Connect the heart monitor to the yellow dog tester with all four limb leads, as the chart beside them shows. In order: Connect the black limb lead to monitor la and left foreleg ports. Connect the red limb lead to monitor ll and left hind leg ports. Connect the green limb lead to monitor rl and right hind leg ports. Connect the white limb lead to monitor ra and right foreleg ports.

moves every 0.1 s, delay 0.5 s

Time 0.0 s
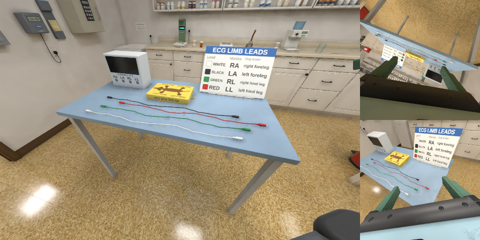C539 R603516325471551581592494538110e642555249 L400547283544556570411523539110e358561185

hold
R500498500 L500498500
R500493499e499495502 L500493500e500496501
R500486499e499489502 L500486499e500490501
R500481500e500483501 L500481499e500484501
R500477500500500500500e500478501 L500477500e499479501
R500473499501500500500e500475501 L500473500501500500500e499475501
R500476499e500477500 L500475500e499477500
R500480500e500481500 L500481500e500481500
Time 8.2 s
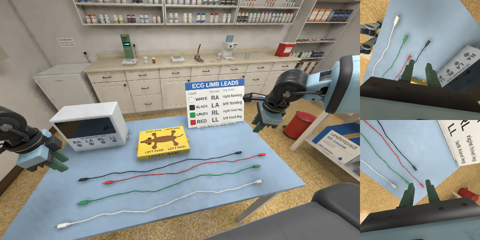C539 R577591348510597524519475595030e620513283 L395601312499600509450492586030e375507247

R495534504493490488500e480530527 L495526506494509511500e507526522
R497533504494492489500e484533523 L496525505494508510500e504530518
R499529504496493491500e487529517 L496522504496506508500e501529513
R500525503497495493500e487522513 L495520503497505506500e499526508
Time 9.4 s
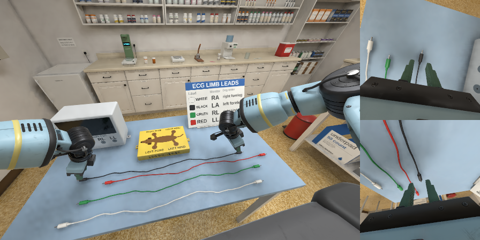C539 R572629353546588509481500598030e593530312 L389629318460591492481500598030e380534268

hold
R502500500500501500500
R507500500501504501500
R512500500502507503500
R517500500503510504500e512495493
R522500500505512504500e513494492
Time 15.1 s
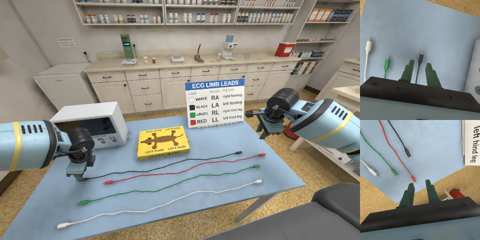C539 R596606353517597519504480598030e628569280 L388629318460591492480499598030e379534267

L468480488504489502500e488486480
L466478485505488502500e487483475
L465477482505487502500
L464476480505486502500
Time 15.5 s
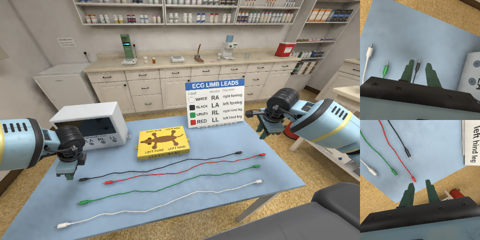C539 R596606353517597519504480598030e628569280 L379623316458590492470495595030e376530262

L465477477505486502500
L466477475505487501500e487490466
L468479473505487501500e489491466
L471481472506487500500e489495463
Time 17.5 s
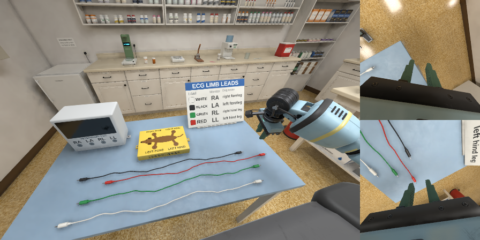C539 R596606354517597519504480598030e628569280 L337601275479598500415481550030e354541198

Re501495500 L515498518504509499500e501521510
L516501518502510499500e501522512
L514495519503509499500e501516513
L514496519503509499500e501513514
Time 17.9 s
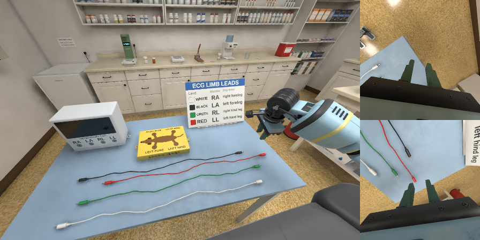C539 R596605353517597519504480598030e628569280 L342602278484598507419483557030e354551197

L514495518503509500500e501512514
L514492517503508501500e501510514
L513493516502507501500e501508514
L512493515502507501500e501506513
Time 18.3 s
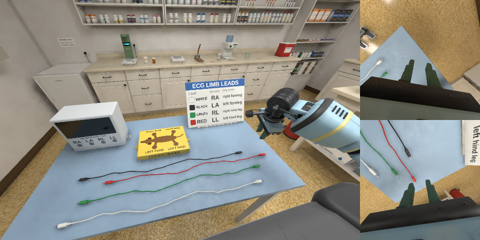C539 R596606354517597519504480598030e628568280 L348601286487598514428481567030e355560203

L511493514502506501500e501505512
R500500500 L510494512502506501500e501504511
L508493510502505501500e501502509
L507495508501504501500
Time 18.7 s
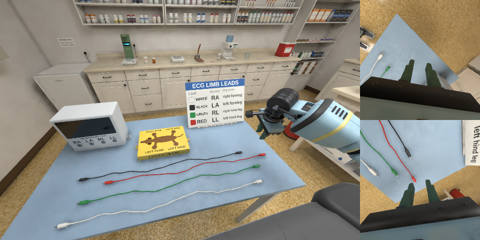C539 R596606353517597519504480598030e628568280 L354598294488597519437478575030e355564209

L505496506501503501500
L503498504
L502499502
hold
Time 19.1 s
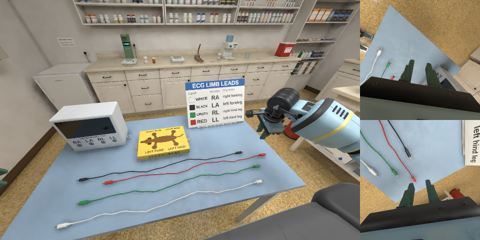C539 R596605353517597519504480598030e628568280 L359595299489597523444475579030e356566214

hold
R494503500499499498500 L506505504498502502500
R488506499498498496500 L514510507495504504500
R482510499497496493500 L521517512493506505500
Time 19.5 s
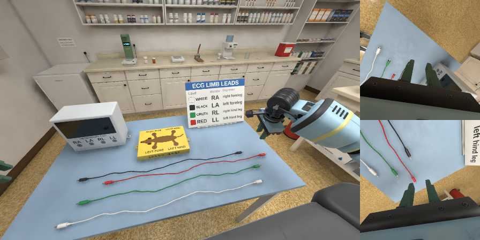C539 R596606353517597519504480598030e628568280 L361594301488596524447474580030e356567216

R478513499496495492500 L527521515491508507500e510511533
R474516499495495491500e480510520 L531525517489509509500e510504537
R474518498495495490500e480504522 L532526517488509509500e511498539
R474520498495494489500e479501522 L532530517488509509500e513497540
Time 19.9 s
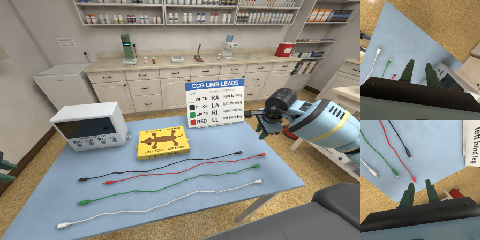C539 R593607353519596518502481598030e627570282 L364596303486597521450475583030e357569220

R475520499495494490500e478499521 L530531518488509509500e516495541
R478521499496495491500e480498519 L526532515489509508500e517496537
R484522500496496492500e483497516 L521531513491508507500e517497531
R490521500497496494500e488498511 L514528509493505506500e515502522
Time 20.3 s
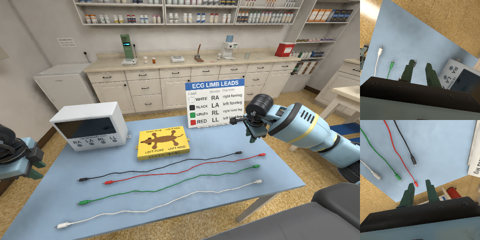C539 R583614353531594513492489599030e618574290 L377606309476597507464484592030e362572235

R496517500498497497500e493500505 L507523506496503504500
R500513500499499499500 L502519502498502502500
R501508500 L499513500499502500500
R501505500 L499507500
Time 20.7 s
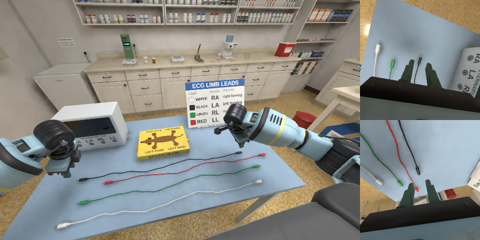C539 R574623352543590509484498599030e609573299 L388620316464593496478496597030e369570252

L499503500500500500500
hold
hold
hold
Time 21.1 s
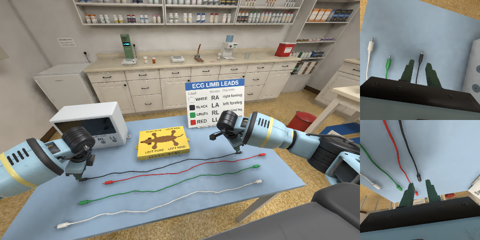C539 R573629353546588509481500598030e607574300 L390629318460591493481500598030e372573255

R505506500500501500493 L499507501500500500493
R510513501 L497514502
R513518501500501499500 L495519502
R514518502501501499500 L493520501500501500500
R512517502500501500500 L493519500
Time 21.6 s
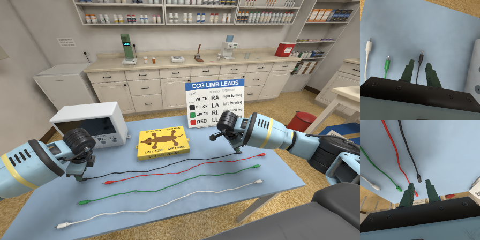C539 R573630353546588509481500598030e607574300 L389629318460591493481500598030e373573255

R508514501 L495515499
R504510501 L497510500
R502507500 L499506500
L500503500
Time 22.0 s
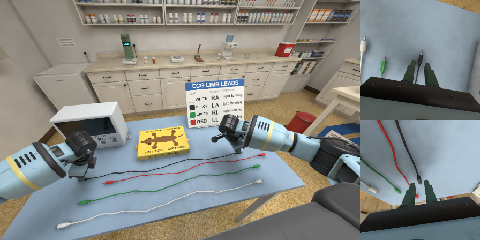C539 R577636353547588508483500598023e609576298 L388636319460591493482500598023e373576255

hold
hold
R500502500
R500503500500500500477 L500501499500500500477
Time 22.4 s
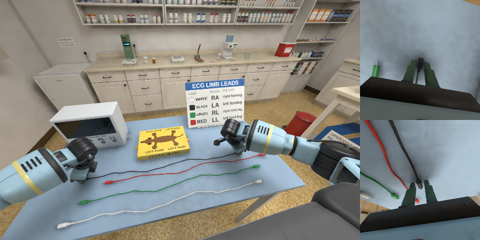C539 R581641354547588508483500599023e609577298 L386642319460591493482500598023e374577254

hold
hold
L499501501
hold
hold
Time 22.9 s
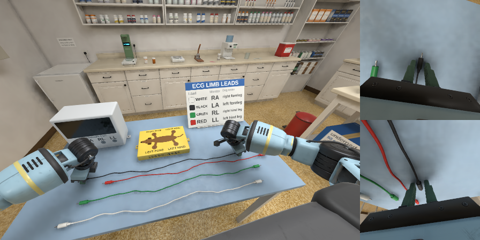C539 R581642354547588508483500599017e609577298 L386642319460591493482500598023e374578255

R496493499500501501500 L500494501500502501500
R491482499500501502500 L501488501499505501500
R482471499501502505500 L501485502498509501500
R473467497502503509500 L499488503497512501500
R464466497502505513500 L498490505497514502500
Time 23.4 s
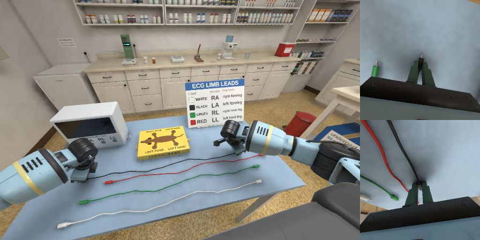C539 R580642354547588508483500599012e609577298 L386642319460591493482500598011e374578255

R458469497502506516500 L498492506497516502500
R455473498503506517500 L498493507497516502500
R455477498503506518500 L497494506497516502500
R455480498503506518500 L497494506497516502500
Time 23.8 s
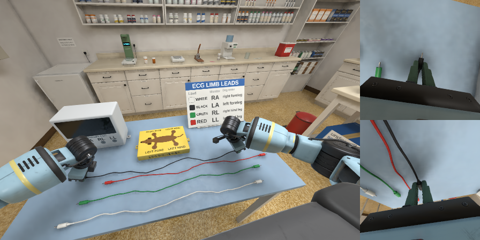C539 R574633353542591508486498599012e609574299 L386637319458591495492502600011e373575254

R455482498503506518500 L497495507498515502500
R456485498503506518500 L497497508497515502500
R457486499503506518500 L497497508497516502500
R457487499503506518500 L497496508497516502500
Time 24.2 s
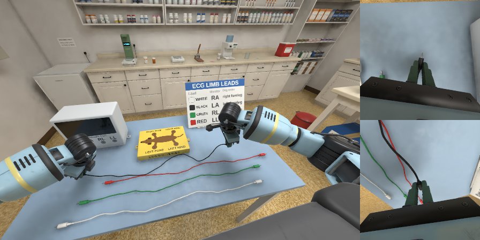C539 R556620352520597510496491599012e606573301 L385634322455589501516507599011e372572255

R456488499503506518500 L497497508497516502500
R456490500503506518500 L497498508497516502500
R457491500503506518500 L496498508497516502500
R457491500503506518500 L496498509497516501500
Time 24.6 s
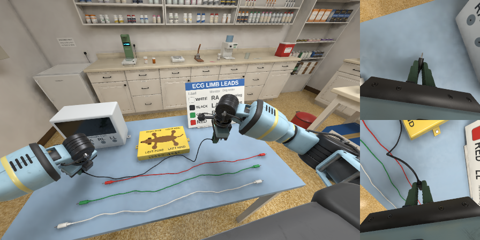C539 R536612352494599514508486599012e602575303 L384632325453588508538512592011e371570254

R456493500503506518500 L497498510497515501500
R456494501503506518500 L497498510498515502500
R457496501504506518500 L497499510498516502500
R457497501504506518500 L497499510497516502500
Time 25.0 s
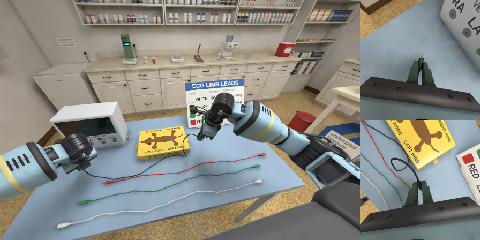C539 R517607352470593521521485597012e597580304 L383631328453587516559517579011e370568254

R456500502503506518500 L497500510497516502500
R455504503503506518500 L496500511497516502500
R455508503504506518500 L496500512497515502500
R457513504503506516500 L496500513498514502500
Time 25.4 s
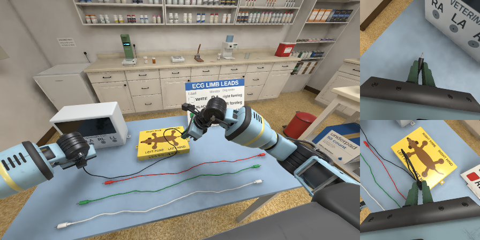C539 R498604353448581529534488593012e590588304 L381630333456587523576522562011e369566253

R463518505502505514500 L497501513498513502500
R472521505502503510500 L497502512498511501500
R481521504502502505500 L497502512498509501500
R489517503501501502500 L498502511499506501500
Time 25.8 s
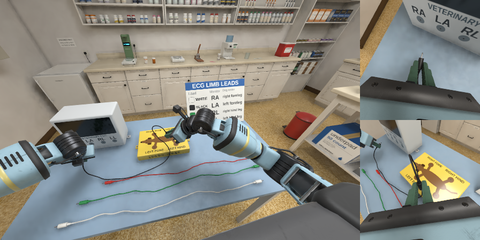C539 R478605354432563538545494589012e579598301 L379630337460587529587527540011e369565253

R494512503 L498502508500503500500
R498507502 L499501505500501500500
hold
R500501500 L500500501
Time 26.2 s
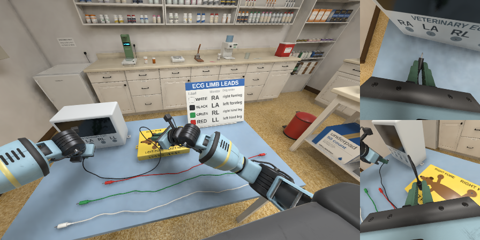C539 R464613356425548545551499586012e569607295 L378630343463587534593530523011e370564255

hold
hold
hold
R502504501500501501500 L501501503
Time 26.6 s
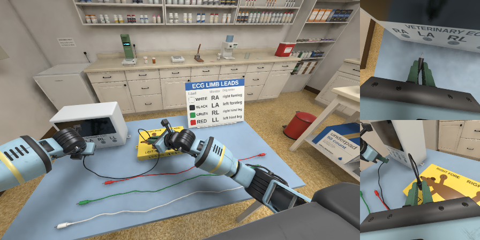C539 R461617357424547545551499586012e568608295 L377631346464587535593531518011e371565257

R504507503 L501501507
R505510504 L501500509499500500500
R505511504500500501500 L500499510
R503511502 L499500509
R501508501 L499500506
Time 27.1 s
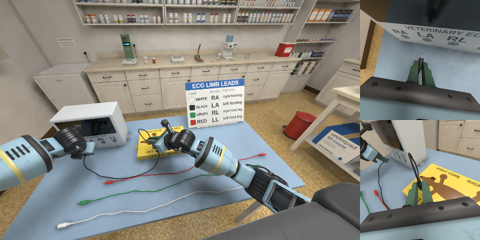C539 R461618357424547545551499586012e568608294 L377631346464587535593531519011e371565257

R500505500 L500500504
L499500502
hold
hold
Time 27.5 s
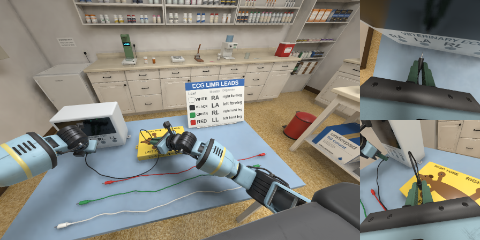C539 R463622359424546546552500585012e569609293 L377631350464587534593531518011e374565260

R500500500 L500500500
R500502500 L500500502500501500500
R500503500501500499500 L499500504
R500504500 L498499505
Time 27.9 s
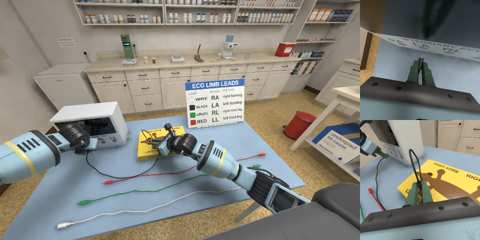C539 R463624359424546546552500585012e569609293 L377631352464587534593531518011e375565261

R500504500 L499499505
R500504500 L500500505500501499500
R500504500 L499500505
R500504500 L499500504500500500500
R500505500 L499500505
